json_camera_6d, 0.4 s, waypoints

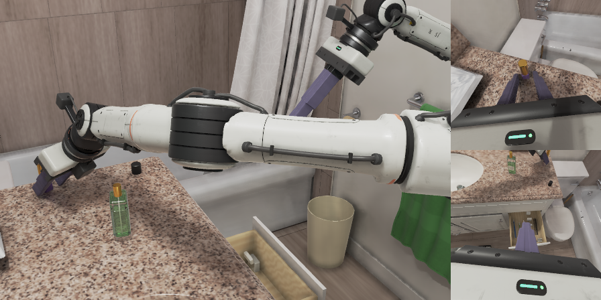R 145 -67 970, -60 77 23, -22 -44 87, 0. L -362 69 996, -57 45 69, 59 -36 73, 40. Camera 900, 0 -89 -45
{"right": {"position": [0.145, -0.067, 0.970], "rotation": [-0.770, -0.471, -0.431, -0.220, -0.438, 0.871], "gripper": 0.000}, "left": {"position": [-0.362, 0.069, 0.996], "rotation": [-0.572, -0.818, 0.057, 0.587, -0.360, 0.725], "gripper": 0.040}}

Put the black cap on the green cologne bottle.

{"right": {"position": [0.145, -0.067, 0.970], "rotation": [-0.770, -0.471, -0.431, -0.221, -0.438, 0.871], "gripper": 0.000}, "left": {"position": [-0.346, 0.054, 0.978], "rotation": [-0.572, -0.818, 0.057, 0.587, -0.360, 0.725], "gripper": 0.040}}
